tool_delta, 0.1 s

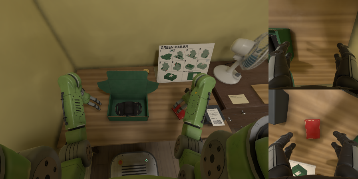R 327 700 332, 0 100 0, -91 0 -42, 112, tips 18 -65 146, 18 64 147, -18 64 147, -18 -64 147. L -295 684 320, -1 100 -1, -100 -1 0, 126, tips 18 74 146, 18 -74 147, -18 -74 147, -18 74 147. Base. Camera 814, 0 84 55, 100 0 0

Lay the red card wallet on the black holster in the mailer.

R500500504500500500496t500504500i500498500m500498500r500502500 L500500500500500500500t500499501i500500500m500500500r500499500 B500500500
